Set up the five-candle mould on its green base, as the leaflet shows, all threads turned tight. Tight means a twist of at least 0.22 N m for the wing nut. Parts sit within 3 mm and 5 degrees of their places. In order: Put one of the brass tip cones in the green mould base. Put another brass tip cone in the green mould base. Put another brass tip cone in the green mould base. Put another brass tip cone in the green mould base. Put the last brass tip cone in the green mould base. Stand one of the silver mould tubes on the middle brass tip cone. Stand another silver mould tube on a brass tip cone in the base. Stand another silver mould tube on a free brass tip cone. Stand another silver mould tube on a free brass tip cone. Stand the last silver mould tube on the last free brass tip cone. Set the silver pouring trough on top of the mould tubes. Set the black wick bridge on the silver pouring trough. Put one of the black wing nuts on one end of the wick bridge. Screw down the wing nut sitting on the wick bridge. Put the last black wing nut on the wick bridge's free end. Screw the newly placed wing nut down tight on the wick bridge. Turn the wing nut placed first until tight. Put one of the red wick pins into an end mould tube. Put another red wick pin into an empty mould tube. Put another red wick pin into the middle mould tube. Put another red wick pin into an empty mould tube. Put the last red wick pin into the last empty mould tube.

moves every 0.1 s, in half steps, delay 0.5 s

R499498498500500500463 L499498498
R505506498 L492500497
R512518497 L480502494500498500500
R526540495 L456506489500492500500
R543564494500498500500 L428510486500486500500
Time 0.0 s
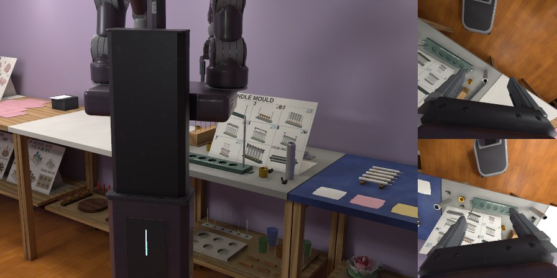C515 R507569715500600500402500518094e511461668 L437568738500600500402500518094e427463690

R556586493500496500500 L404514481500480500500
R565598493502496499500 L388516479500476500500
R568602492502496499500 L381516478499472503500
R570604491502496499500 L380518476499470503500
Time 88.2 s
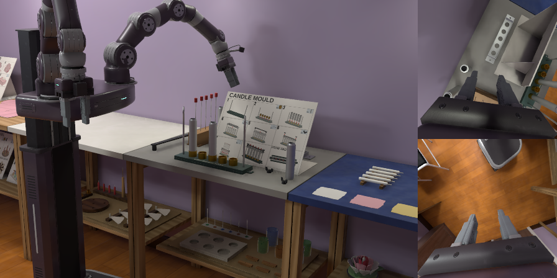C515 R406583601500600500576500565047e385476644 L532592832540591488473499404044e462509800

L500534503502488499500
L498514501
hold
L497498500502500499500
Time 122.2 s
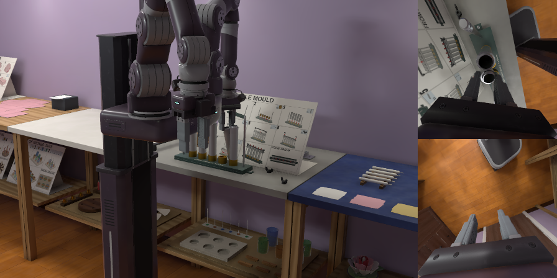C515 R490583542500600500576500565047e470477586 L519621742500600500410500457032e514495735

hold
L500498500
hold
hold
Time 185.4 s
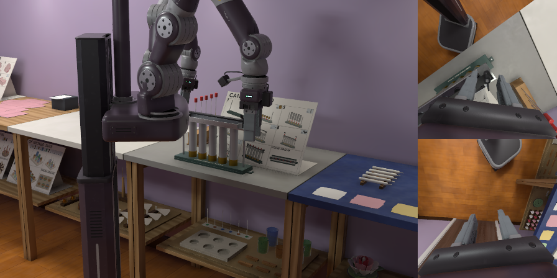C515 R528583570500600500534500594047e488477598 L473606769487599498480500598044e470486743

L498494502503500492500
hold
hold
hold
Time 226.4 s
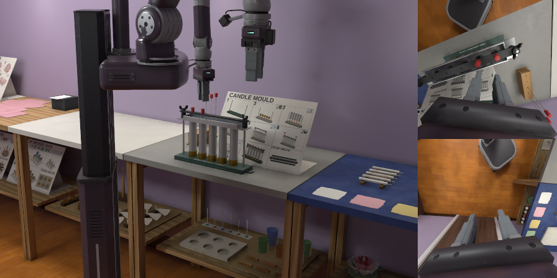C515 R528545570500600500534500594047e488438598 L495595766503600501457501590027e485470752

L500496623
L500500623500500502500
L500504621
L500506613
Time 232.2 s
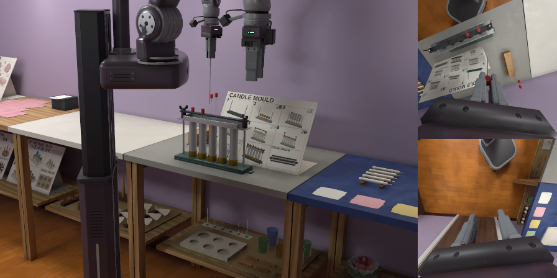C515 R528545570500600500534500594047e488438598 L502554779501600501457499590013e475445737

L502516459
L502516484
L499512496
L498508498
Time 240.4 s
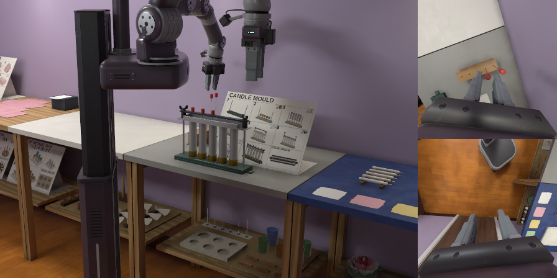C515 R528545571500600500534500594047e488438598 L502598845489597523590500543027e486501781

L497496496
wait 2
L497508496
L499518496
L499532496
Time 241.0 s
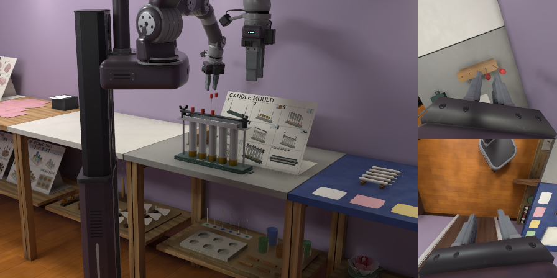C515 R528545571500600500534500594047e488439598 L502597845489597523590500543027e486500780

L500536498
L498532498
L500520498
hold
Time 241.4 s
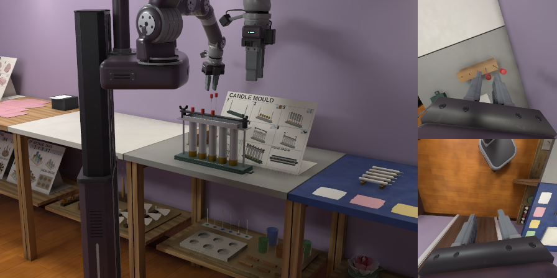C515 R528545571500600500534500594047e488439598 L502600845489597523590500543027e486502781

hold
hold
L498498498500500500474
hold
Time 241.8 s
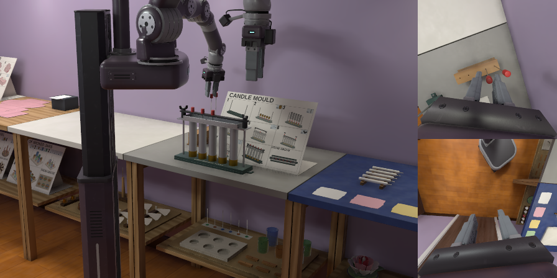C515 R528545571500600500534500594047e488439598 L502606845489597523590500543027e487508781

hold
hold
hold
hold
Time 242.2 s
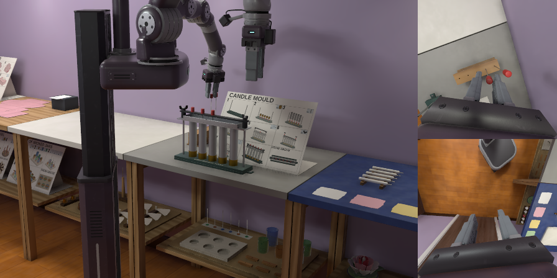C515 R528545571500600500534500594047e488439598 L502607844489597523590500543027e487508781

L498484498
L498466498
L498434498
L497408496
L499386490500498500500
L501378480500496500500
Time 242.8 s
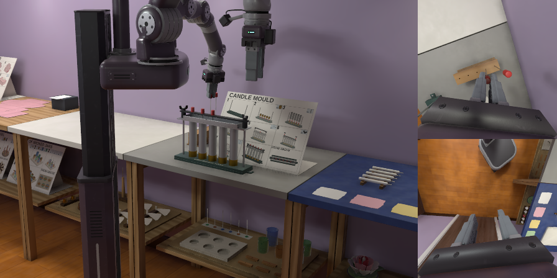C515 R528545571500600500534500594047e488439598 L502607845489597523590500543013e487508781

L504380459498494500500
L505388437498492500500
L508408414498492500500
L511424397498492500500
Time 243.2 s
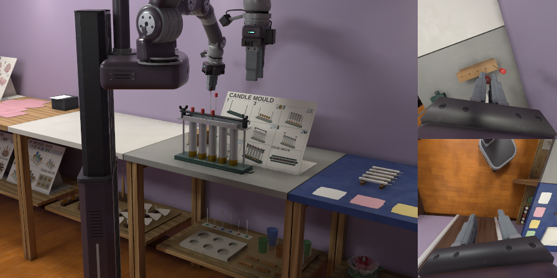C515 R528545571500600500534500594047e488438598 L502595845489597524590500543013e486498780

L513442385498492500500
L514456377496490501500
L514466375496490501500
L514472373496490501500
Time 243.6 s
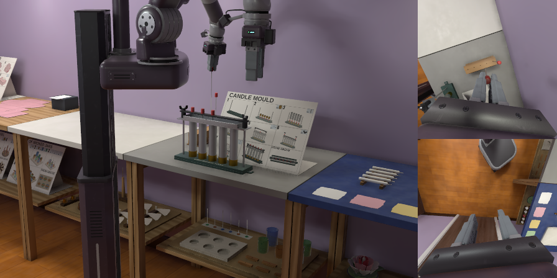C515 R528545571500600500534500594047e488438598 L503572837489596524589499546013e485477772

L514476373498490500500
L514478373498490500500
L514480375496490501500
L514480373496490501500
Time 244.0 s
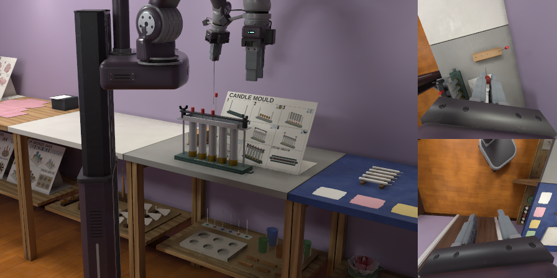C515 R528545570500600500534500594047e488438598 L506559815488596523586499551013e485460756

L514482373498490500500
L514484373498492500500
L513490379496492501500
L514494387496494499500
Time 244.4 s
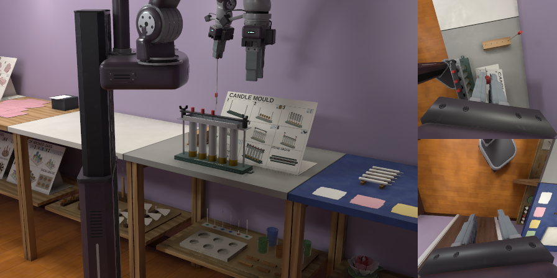C515 R528545570500600500534500594047e488438598 L509554789486596522583499556013e484450740

L510504404498494498500
L507512426
L502518457
L502518484
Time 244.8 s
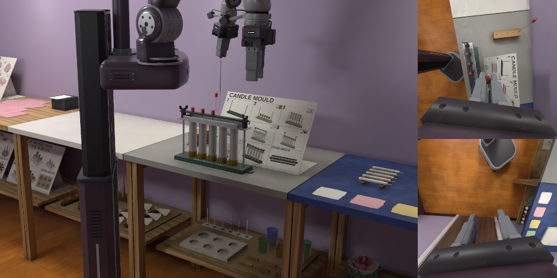C515 R528545570500600500534500594047e488438598 L512551763485596522579499562013e481444726

L500512498
L498506500
hold
hold
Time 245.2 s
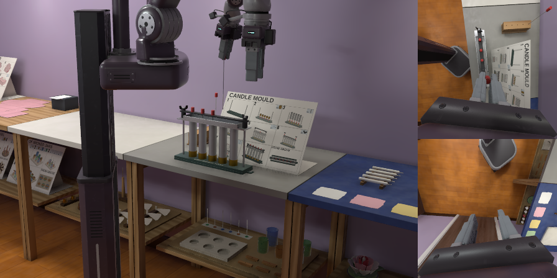C515 R528545570500600500534500594047e488438598 L514551743484597521577499564013e481443718

hold
hold
hold
L498500502
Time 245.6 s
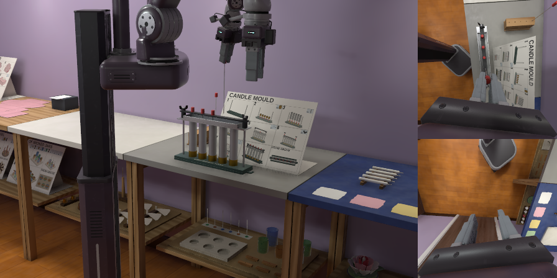C515 R528545570500600500534500594047e488439598 L514554741484597519576499565013e483444717

hold
L498500502
hold
hold
hold
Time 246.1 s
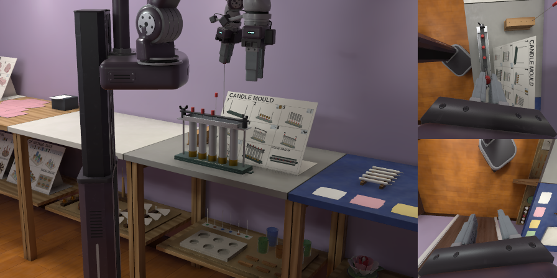C515 R528545570500600500534500594047e488439598 L514554741484597520576499565013e483444717

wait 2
L498504500
L500508498
L500510498
L498510500
L496510501
L498508500
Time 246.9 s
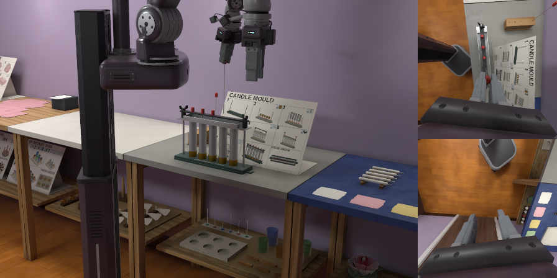C515 R528545570500600500534500594047e488439598 L515554741484597520576499565013e483444718

L498508500
L498508500
hold
hold
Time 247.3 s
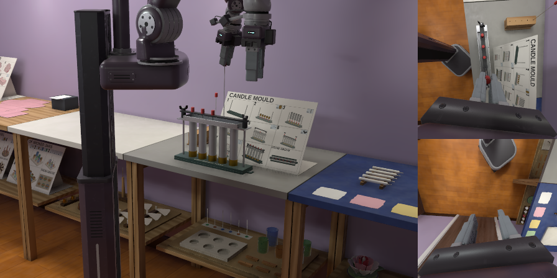C515 R528545570500600500534500594047e488439598 L515557741484597520576499565013e485445718

hold
L496512501
L496530501
L498558500500500500500
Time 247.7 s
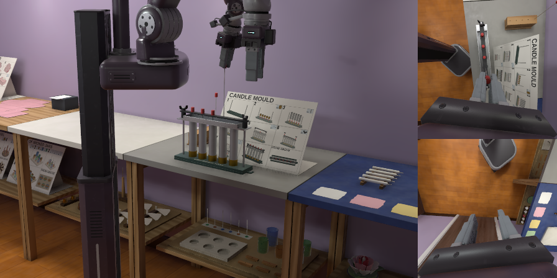C515 R528545570500600500534500594047e488439598 L515559741484597520576499565013e486446718

L498582502
L500604502
L500614500
L498614498
